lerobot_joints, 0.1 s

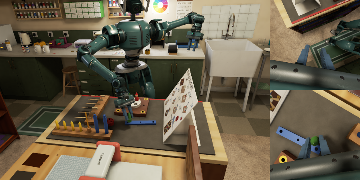R joints 82 55 -108 81 -105 42 30, 580 -360 81, 43 3 -90, 9 -100 0, 24. L joints 131 71 -119 114 -64 79 -35, 401 272 330, 8 -31 -95, -97 -26 0, 32. Torso joints 452. Base. Camera 1396 -754 734, -78 42 -47, 50 87 -5
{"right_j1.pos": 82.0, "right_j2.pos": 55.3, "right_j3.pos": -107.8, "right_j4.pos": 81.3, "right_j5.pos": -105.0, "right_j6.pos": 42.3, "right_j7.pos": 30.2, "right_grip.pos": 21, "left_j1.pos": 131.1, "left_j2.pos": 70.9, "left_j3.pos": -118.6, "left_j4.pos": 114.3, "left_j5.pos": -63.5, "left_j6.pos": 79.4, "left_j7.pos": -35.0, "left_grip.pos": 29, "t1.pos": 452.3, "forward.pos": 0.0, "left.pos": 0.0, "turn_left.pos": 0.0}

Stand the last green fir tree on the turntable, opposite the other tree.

{"right_j1.pos": 83.2, "right_j2.pos": 59.7, "right_j3.pos": -108.2, "right_j4.pos": 92.7, "right_j5.pos": -106.9, "right_j6.pos": 43.2, "right_j7.pos": 27.0, "right_grip.pos": 0, "left_j1.pos": 131.0, "left_j2.pos": 71.0, "left_j3.pos": -118.7, "left_j4.pos": 114.4, "left_j5.pos": -63.7, "left_j6.pos": 79.2, "left_j7.pos": -35.0, "left_grip.pos": 29, "t1.pos": 453.9, "forward.pos": 0.0, "left.pos": -0.1, "turn_left.pos": 0.0}
